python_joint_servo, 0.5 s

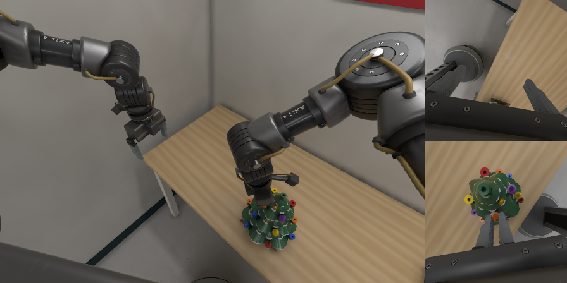R joints 103 -8 -126 110 -70 4 -80, 420 -101 250, 7 -33 -94, -98 -22 0, 11. L joints 114 38 -126 110 -64 11 49, 502 300 337, 0 0 -100, 94 -34 0, 110. Torso joints 939. Base. Camera 129 16 813, 66 13 -74, 19 -98 0
right.servo_j([1.791, -0.136, -2.204, 1.919, -1.221, 0.066, -1.392])
right.gripper.move(0.011)
left.servo_j([1.992, 0.657, -2.204, 1.918, -1.117, 0.190, 0.849])
left.gripper.move(0.110)
torso.move(0.939)
base.move(0.000, 0.000, 0.000)

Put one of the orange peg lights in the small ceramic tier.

right.servo_j([1.784, -0.136, -2.211, 1.890, -1.217, 0.062, -1.416])
right.gripper.move(0.008)
left.servo_j([1.991, 0.657, -2.204, 1.915, -1.117, 0.192, 0.847])
